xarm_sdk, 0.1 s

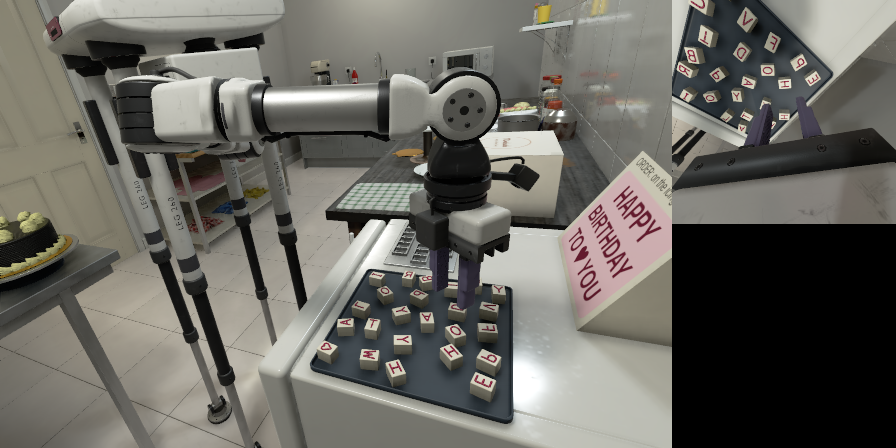R 809 -64 130, -1 0 -100, 95 -30 -1, 34. Base. Camera 989 -406 409, -68 60 -42, 70 70 -12
arm.set_servo_cartesian([808.6, -64.0, 129.6, -179.3, 0.3, 72.5])
arm.set_gripper_position(262)
base.move(0.0, 0.0, 0.0)

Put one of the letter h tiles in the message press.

arm.set_servo_cartesian([818.4, -64.1, 110.6, -179.5, -0.2, 65.5])
base.move(0.1, 0.0, 0.0)
